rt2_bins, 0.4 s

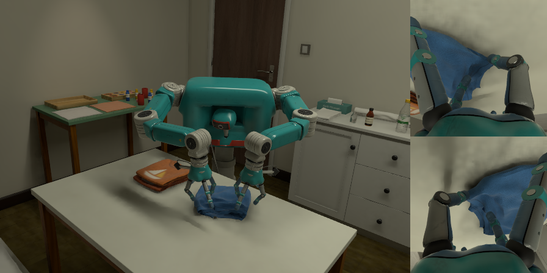R 556 -105 66, -2 8 -100, -40 91 8, 44, tips 0 -29 123, 96 0 109, 0 29 123, -96 0 109. L 563 61 66, -4 -8 -100, 48 87 -9, 45, tips 0 29 123, 96 0 109, 0 -29 123, -96 0 108. Base. Camera 1594 -90 655, -94 -1 -33, -2 100 3

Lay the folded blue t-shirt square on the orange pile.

0 129 129 112 131 129 126 165 128 128 128 128 128 128 128 128 128 128 128 128 128 126 112 126 130 129 165 128 128 128 128 128 128 128 128 128 128 128 128 128 128 128
